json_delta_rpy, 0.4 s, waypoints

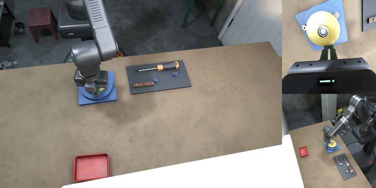R 596 47 69, 0 0 -100, 22 97 0, 7. Base. Camera 986 120 750, -46 13 -88, 18 98 6

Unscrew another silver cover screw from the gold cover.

{"arm": {"position": {"x": -0.3, "y": -0.2, "z": -0.7}, "rotation": {"roll": 0.0, "pitch": 0.1, "yaw": 12.0}, "grip": 0.20}, "base": {"forward": -0.1, "left": -0.1, "turn_left": 0.0}}
